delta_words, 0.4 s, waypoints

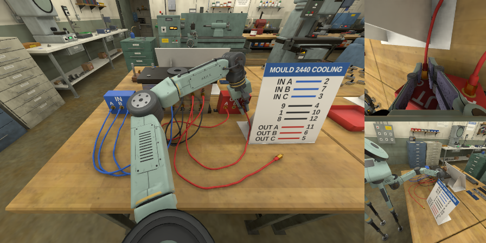R 306 350 495, 48 88 1, -88 48 -2, 14. Base. Head -14 41. Camera 404, 0 66 75, 100 0 0

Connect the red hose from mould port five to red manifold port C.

R left 1 near 1 tipaway 0 open 12 B500500500 E500499
